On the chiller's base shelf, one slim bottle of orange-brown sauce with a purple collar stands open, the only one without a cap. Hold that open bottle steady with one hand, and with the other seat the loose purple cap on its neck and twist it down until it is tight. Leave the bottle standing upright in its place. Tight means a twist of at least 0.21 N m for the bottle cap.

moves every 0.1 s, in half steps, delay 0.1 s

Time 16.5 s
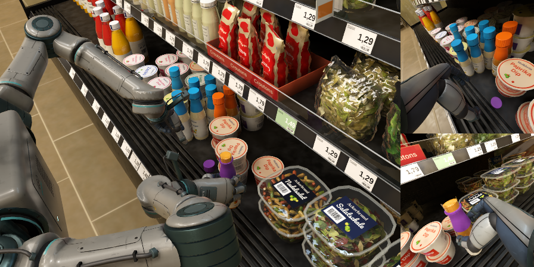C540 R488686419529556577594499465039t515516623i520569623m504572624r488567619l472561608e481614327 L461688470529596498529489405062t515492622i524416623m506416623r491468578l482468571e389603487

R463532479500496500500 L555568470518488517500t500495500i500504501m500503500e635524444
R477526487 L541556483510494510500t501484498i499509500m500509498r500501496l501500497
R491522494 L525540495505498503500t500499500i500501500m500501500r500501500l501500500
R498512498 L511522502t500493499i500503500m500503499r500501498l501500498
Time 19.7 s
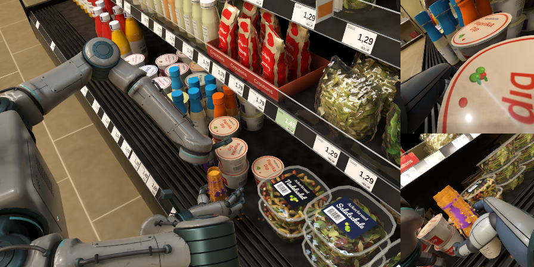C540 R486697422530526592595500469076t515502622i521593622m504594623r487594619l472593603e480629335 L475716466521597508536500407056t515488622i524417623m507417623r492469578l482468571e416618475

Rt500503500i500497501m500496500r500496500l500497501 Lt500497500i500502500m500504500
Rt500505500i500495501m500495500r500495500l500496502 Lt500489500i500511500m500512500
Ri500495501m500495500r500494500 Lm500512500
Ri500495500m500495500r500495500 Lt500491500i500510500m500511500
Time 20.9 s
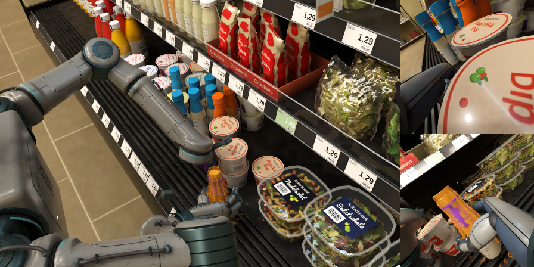C540 R486697422530525592595500469048t515513622i521577623m504577623r488577619l472584605e480630335 L475715466521597508536500407029t516477621i524433623m506433622r492470574l483469565e416618475

Rt500504500i500495500m500495500r500495500l500501500 Lt501478493i498514498m499514496r500501496l501501496
Rt500504499i500495500m500495500r500495500l500497501 Li498514497r500501496l501501496
Rt500504499i500495500m500495500r500495500 Lt501479493i498513497r500501496
Rt499504500i500495500m500495500r500495500l500496501 Lt501483495i499510497m500511496r500501496l501500498
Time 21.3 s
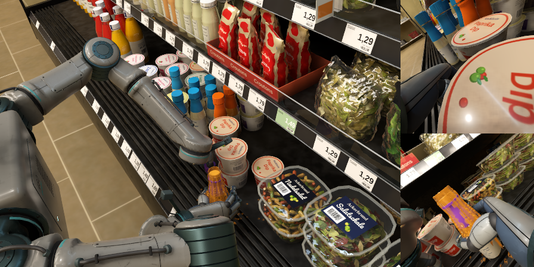C540 R486697422530525592595500469038t516518622i521570623m504571623r488571619l472582606e480630335 L475715466521597508536500407028t516478622i524434623m505435623r492471570l484470560e416618475

Rt499498500i500495500m500495500r500495500l500495501 Lt500486496i499507498m501509497r500501496l500500498
Ri500495500m500495500r500495500l500495501 Lt500487497i499506499m501507498r500500496
Rt500497500i500495500m500495500r500495500l500495501 Lt500485496l500499499
Ri500499500m500495500r500495500l500495501 Lr500500497l500499499
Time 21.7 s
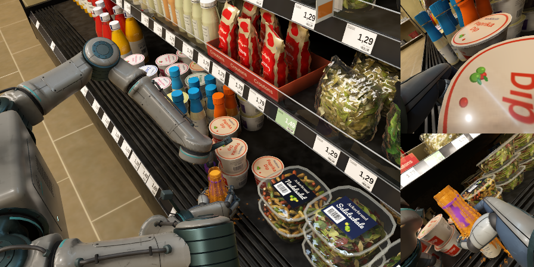C540 R486697422530525592595500469034t515516622i521565623m504565623r488565619l472577607e480630335 L475715466521597508536500407030t515479621i524434623m506434623r492472566l483470558e416618475

Rm500495500r500495500l500495500 Lt501486497r500500497
Rm500495500r500495500l500495500 Lt501487497i499506499
Rm500495500r500501500l500496500
Rm500495500l500493500 Lt501488497r499499498
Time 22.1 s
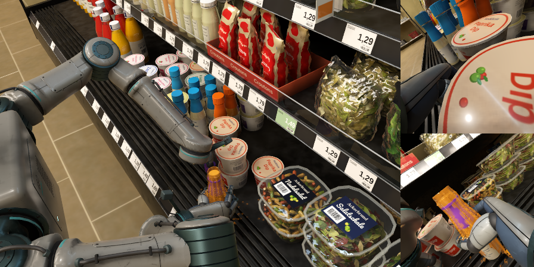C540 R486697422530525592595500469032t515515622i521565623m504559623r487561620l472571608e480630335 L475715466521597508536500407030t515479621i524434623m507434623r492472564l483469557e416618475

Rm500495500 Li499505499
Rm500495500l500494500 Lm500507498
Rm500497500l501500500
Rt500514498i500492499m500498499r500498499l501499500
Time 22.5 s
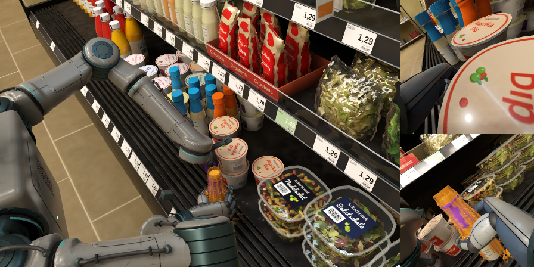C540 R486697422530525592595500469030t516515622i521565623m504554623r488563620l472566608e480630335 L475715466521597508536500407030t515479621i523434623m507434624r492471564l483469556e416618475

Rt501527493i500485496m500495496r500497499l501498500
Rt503538487i499480494m501491494r500496499
Rt502534488m501491495
Rt501522495i499488497m500494498r500499500l500496500
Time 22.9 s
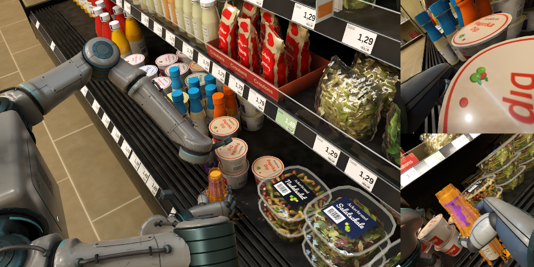C540 R486697422530525592595500469017t517524619i520560622m505553622r487560619l472566608e480630335 L475715466521597508536500407030t515479621i523434623m507434624r492471564l483469556e416618475

Rr500499500
Rm500494498l501495500
Rt500523494i500484495m501493497r500498500l501494499
hold
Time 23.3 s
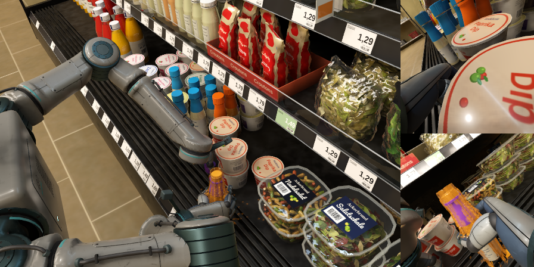C540 R486697422530525592595500469021t518522621i521562623m504553622r487560619l472565608e480630335 L475715466521597508536500407030t515479621i523434623m507434624r492471564l483469556e416618475

hold
Rm500493497r501498499l501497500
Ri499489497l501499500 Lm499508497
hold
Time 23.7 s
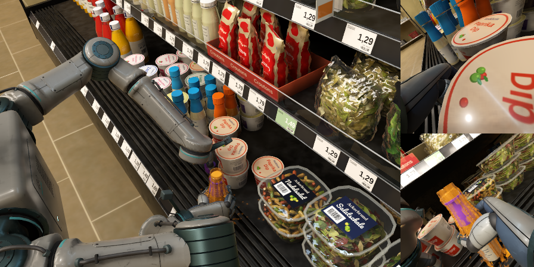C540 R486697422530525592595500469019t518522620i521559622m504553622r488559619l472565608e480630335 L475715466521597508536500407030t515479621i523434623m507434624r492471564l483469556e416618475

Rl501495499
hold
Rr500499500l501497500
Rl501499500
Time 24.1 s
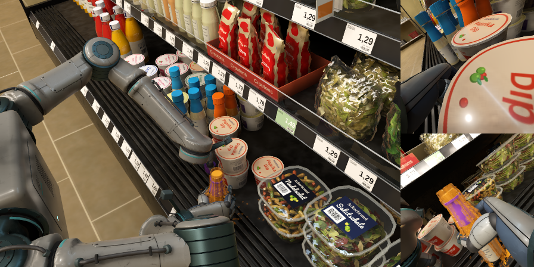C540 R486697422530525592595500469020t518522621i520562623m504553622r488559619l471564608e480630335 L475715466521597508536500407030t515479621i523434623m506434623r492471564l483469556e416618475

hold
Rt500524494l501495500
Rl501496500
hold
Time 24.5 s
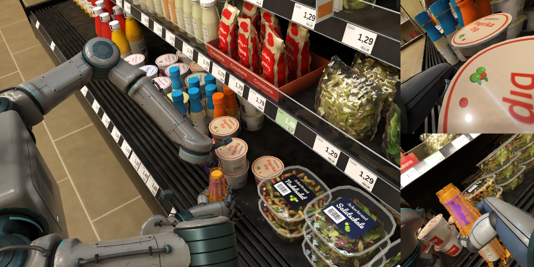C540 R486697422530525592595500469020t518522621i520562623m504553622r488559619l471564608e480630335 L475715466521597508536500407030t515479621i523434623m506434623r492471564l483469556e416618475

Rr500498499l501494499
hold
hold
Rl502497500
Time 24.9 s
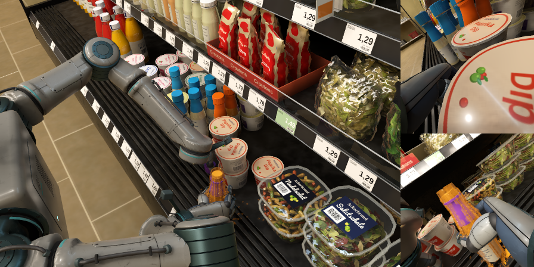C540 R486697422530525592595500469020t518522621i520562623m504552622r488558618l471563608e480630335 L475715466521597508536500407030t515479621i523434623m506434623r492471564l483469556e416618475

hold
hold
Rl501494499
hold
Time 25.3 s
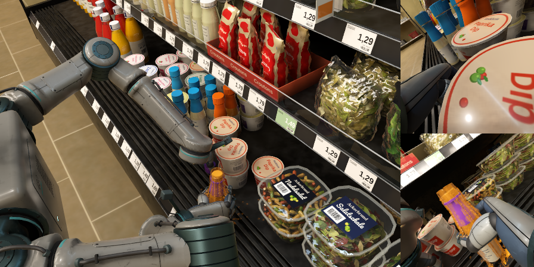C540 R486697422530525592595500469020t519521621i520562623m504552622r488558618l471563608e480630335 L475715466521597508536500407030t515479621i523434623m506434623r492471564l483469556e416618475

hold
Rl502497500
hold
hold
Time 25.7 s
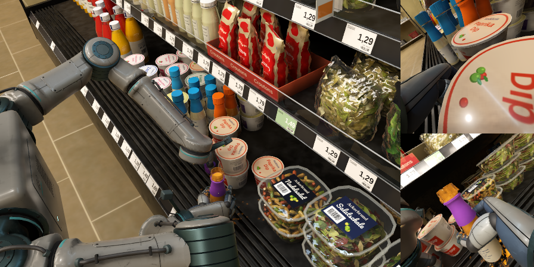C540 R486697422530525592595500469020t519521621i520562623m504552622r488558618l472564608e480630335 L475715466521597508536500407030t515479621i523434623m506434623r492471564l483469556e416618475

Rr500500501l501494499
hold
hold
Rr500497499l501497500
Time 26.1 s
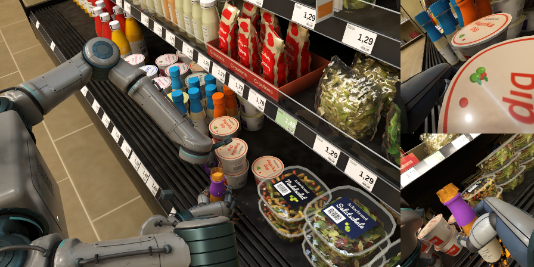C540 R486697422530525592595500469020t519521621i520562623m504552622r488559619l471563608e480630335 L475715466521597508536500407030t515479621i523434623m506434623r492471564l483469556e416618475

hold
Lt500487498i500506499m500509497
Rl501494499
hold
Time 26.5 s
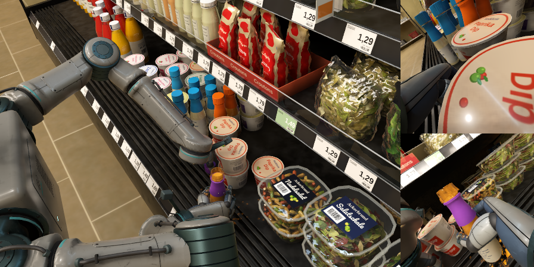C540 R486697422530525592595500469020t519521621i520562623m504552622r488558619l471563608e480630335 L475715466521597508536500407030t515479622i524434623m506435623r492471564l483469556e416618475

Lt500488497i499505499m500508497
Rl502497500 Lt499491498m500507497
Lt499492498i499504499
Lt500490498
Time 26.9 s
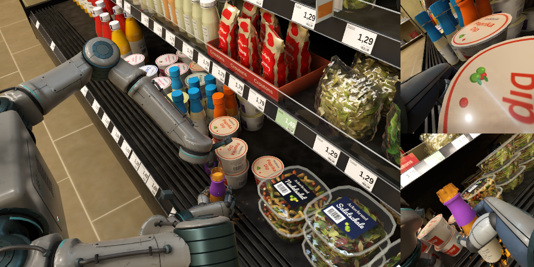C540 R486697422530525592595500469020t519521621i520562623m504552622r488558619l471563608e480630335 L475715466521597508536500407030t515480622i524435623m506435623r492471564l483469556e416618475

Rl501494499
Lt501486497i499505499m500507497
Lt501485496m500508497
Rl502497500 Lt501484496
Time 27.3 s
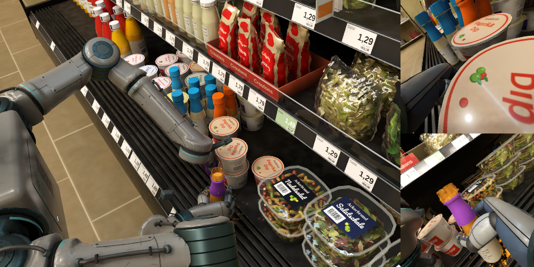C540 R486697422530525592595500469020t519521621i520562623m504552622r488558619l471562608e480630335 L475715466521597508536500407030t515480622i524435623m507435623r492471564l483469556e416618475

hold
hold
Rl501494499
hold
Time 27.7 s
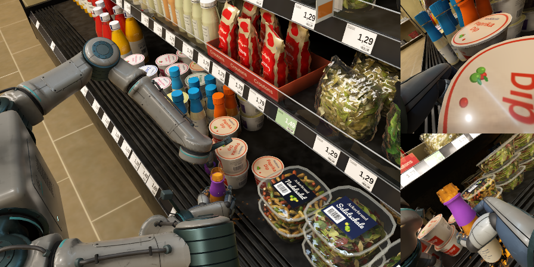C540 R486697422530525592595500469020t519521621i520562623m504552622r488558619l471563608e480630335 L475715466521597508536500407030t515479622i524435623m507435623r492471564l483469556e416618475

hold
Rl501497500
hold
L496486499
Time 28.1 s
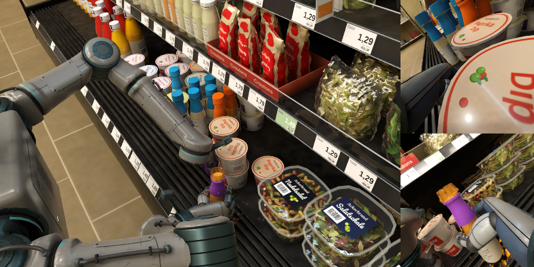C540 R486697422530525592595500469020t519521621i520562623m504552622r488558619l471563608e480630335 L475715466521597508536500407030t515479622i524435623m507435623r492471564l483469556e416618475

Rt498524494m500495498l502494499 L489466496
L483446485500494500500
L478432474500488500500
Rl501497500 L481424459500484500500t502483496i499506499m499509497
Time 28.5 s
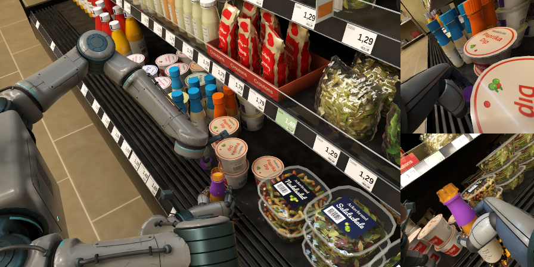C540 R486697422530525592595500469020t519521621i520562623m504552622r488558619l471562608e480630335 L472707464521597509538500408030t515479622i524435623m507435623r492471564l483469556e414613476

Rt499525494i500485496m501494497 L489424447500478502500t502481495i499508498m499510496
L499428439500476502500t502479494m499511495
Rl502494499 L507430435500474502500t502480495m500511496
L513434436500472500500e530478461
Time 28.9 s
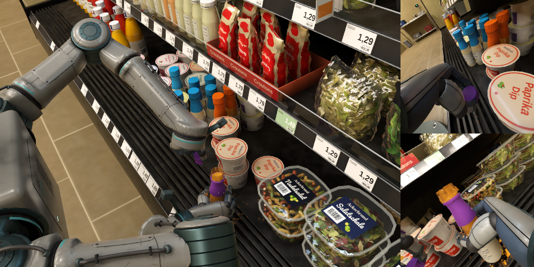C540 R486697422530525592595500469021t519521621i520561623m504552622r488558619l471563608e480630335 L470688450519597513555500416029t515479622i524435623m506435623r492471564l483469556e417602470

L519434435500472500500t502479494i498509498m500512496e530480459
Rt499526493l501497500 L523434434500472502500
L528432429500470502500t501483496i498508499m499511496
L531438426500470502500t501484496
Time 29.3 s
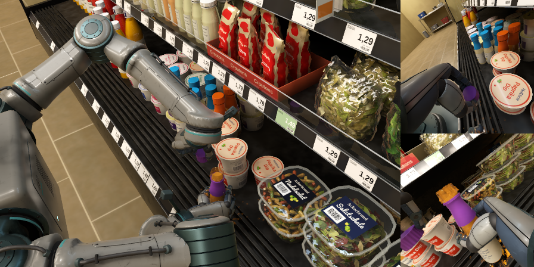C540 R486697422530525592595500469021t519521621i520561622m504552622r488557619l471563608e480630335 L475674436515597517572501431029t516479622i523434623m506435623r492471564l483469556e424597459

Rl501495499 L531446426503472503500i499508498m500510496
L528462431503476505500t501487497i499507499m500509497
L525478437503478505500t500489498i499505499m500507497
Rl501498500 L522488448503482505500t500490498i499505499
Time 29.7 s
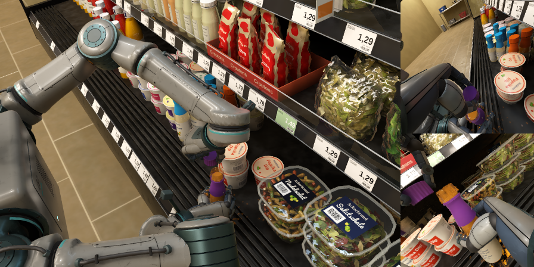C540 R486697422530525592595500469021t519521621i520561622m504552622r488557619l471562608e480630335 L481665420508597521584505446030t516479622i523434623m506435623r492471564l483469556e432595441

L516494460504488507500t500491498
L509498476503494505500t500494499i500503499m500505498
Rl501495499 L504500491t500491498l501500501
Lt500489497i500504499m500505498
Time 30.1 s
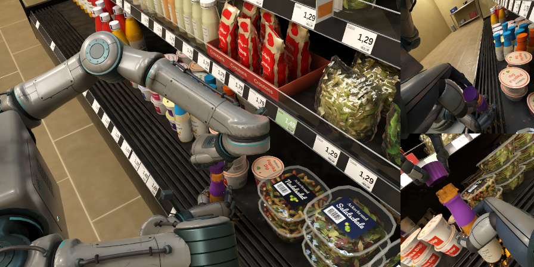C540 R486697422530525592595500469021t519521621i520561622m504552622r488557619l471563608e480630335 L483664414503597523587509451030t516481622i524435623m506436623r492471564l483469556e435595432

Lt500486497m500506498
Rl501498500 Lt500484496i499506499m500507497
Lt500483496m500508497
hold
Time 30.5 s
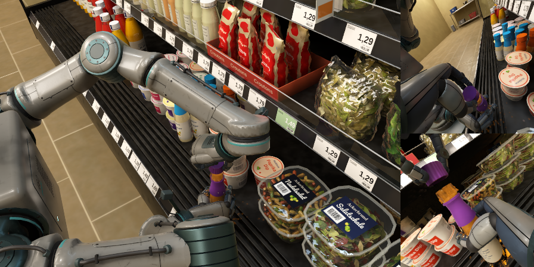C540 R486697422530525592595500469021t519521621i521561622m504552622r488557619l471563608e480630335 L483664414503597523587509451029t515479622i524435623m506435623r492471564l483469556e435595432

Rt500526493l501495499 Lt501484496
hold
hold
Rl501498500 Lt501485497i499506499
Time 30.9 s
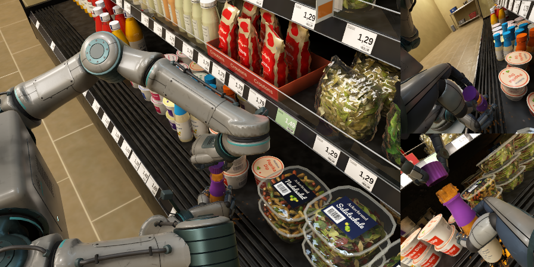C540 R486697422530525592595500469021t519521621i521561622m504552622r488557619l471562608e480630335 L483664414503597523587509451029t515479622i524435623m506435623r492471564l483469556e435595432

Lt501486497
hold
Rm500495498l501495499 Lm500507498
Lt501487497i499505499
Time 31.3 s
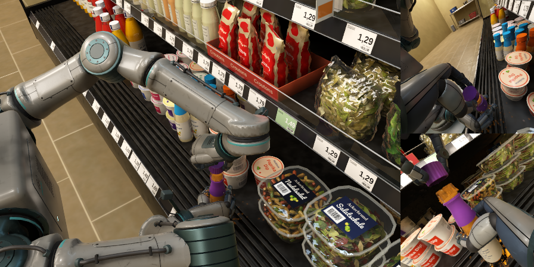C540 R486697422530525592595500469021t519521621i521561622m504552622r488557619l471563608e480630335 L483664414503597523587509451030t515479622i524435623m507435623r492471564l483469556e435595432

hold
Rl501498500 Lt501488498
Lt501489498
hold
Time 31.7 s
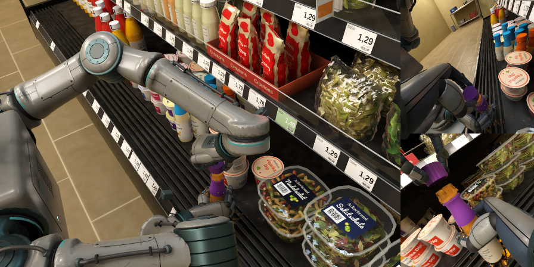C540 R486697422530525592595500469021t519521621i521561622m503552622r488557619l471563608e480630335 L483664414503597523587509451030t515479622i524435623m507435623r492471564l483469556e435595432

Rl501495499 Lt501489498i499504499
hold
Lt501490498m500506498
Rl501498500 L500502500498498500500
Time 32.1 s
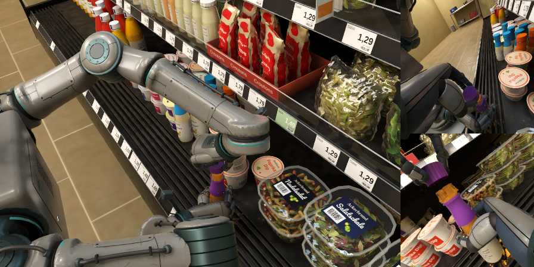C540 R486697422530525592595500469021t519521621i521561622m503552622r488557619l471562608e480630335 L483664414503597523587509451030t516480622i524434623m507435623r492471564l483469556e435595432

L501506504494498499500t500488497i499505499
L499510506492500500500
Rl501495499 L499510506492500502500t500487497m499507497
L499512504494500501500
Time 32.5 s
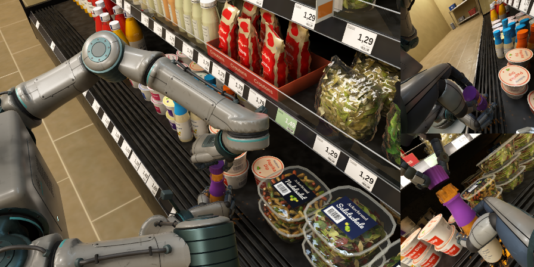C540 R486697422530525592595500469021t519521621i521561622m503552622r488557619l471563608e480630335 L483665415503598519587507451030t516479622i523434623m507435623r492471564l483469556e435597435

L498512502
Rl501498500 L498512500t501486497
L500512500i499506499
L500512500t501485496m500508497
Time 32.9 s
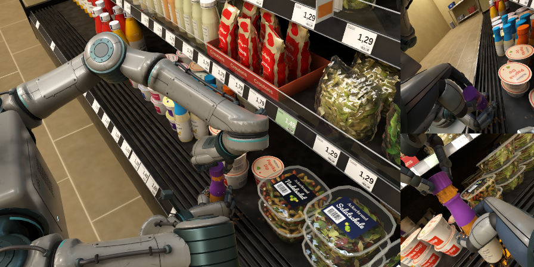C540 R486697422530525592595500469021t519521621i521561623m503552622r488557619l471563608e480630335 L482668415503598517587506451030t516479622i523434623m506435623r492471564l483469556e435598436

Rt501529491i500484495m501494497l501495499 Lt501483496i499507499m500509497
Rt500526493i500486496m501495498r500499500 Lt500485496m500508497
Lt500486497i499506499
Rt500528492i499486496m501493497r500498499l501497500 Lt500487497
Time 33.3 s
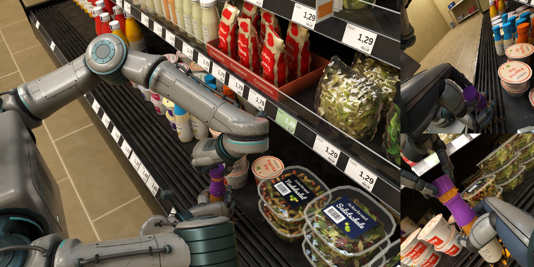C540 R486697422530525592595500469020t519521621i521560622m504552623r488558619l471562608e480630335 L482669415502598517587506451029t516479622i523434623m506435623r492471564l483469556e435599437

Rt501530490i499485495m501493496r500497499l501498500 Lm500507498
Rt500525493i499486496m501494497r500498499 Lt500488498
Rl501494499 Li499505499
Rt500526493i499486496 Lt500489498
